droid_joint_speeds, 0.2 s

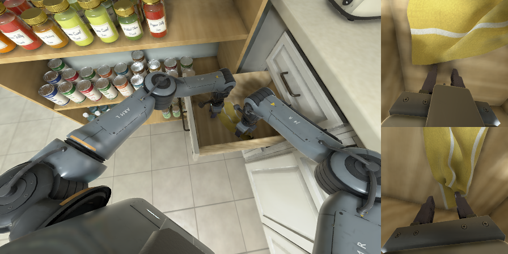R joints 90 6 -117 66 -72 7 -100, 555 -91 515, 0 -13 -99, 95 -32 4, 50. L joints 79 5 -104 43 -73 5 78, 594 104 471, -4 -1 -100, -79 -62 4, 36. Torso joints 317. Base. Head 31 69. Camera 208 29 1184, 31 19 -93, 52 -85 0

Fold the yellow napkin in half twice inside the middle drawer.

[0.00, 0.00, 0.00, 0.00, 0.00, 0.00, 0.00, 0.47, 0.03, 0.02, 0.03, -0.04, 0.06, 0.03, -0.06, 0.19, 0.000, 0.000, 0.000, 0.00, 0.00, 0.00]
